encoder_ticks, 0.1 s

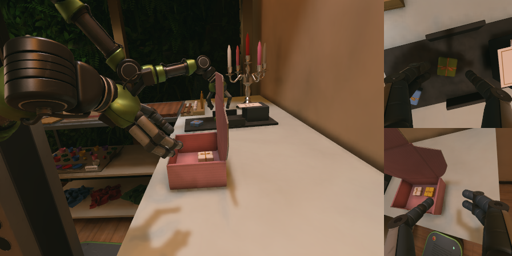R joints 19 2 106 69 -100 58, 557 -196 185, 60 39 -70, 32 -92 -23, 54, tips 0 -36 145, 12 35 146, -12 35 147. L joints 28 26 70 19 -58 133, 642 506 90, 4 21 -98, 98 -18 0, 67, tips 0 43 145, 12 -41 147, -12 -41 147. Torso joints 740. Base. Camera 671 -584 331, -16 94 -31, 99 14 -8
2267,2066,3257,2832,911,2710,54,0,-36,145,12,35,146,-12,35,147,2361,2344,2844,2260,1386,3560,67,0,43,145,12,-41,147,-12,-41,147,740,0,0,2048

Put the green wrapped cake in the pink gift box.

2267,2066,3257,2832,911,2710,55,0,-36,145,12,36,146,-12,35,147,2363,2345,2802,2282,1417,3522,67,0,43,145,12,-42,147,-12,-42,147,740,0,0,2048
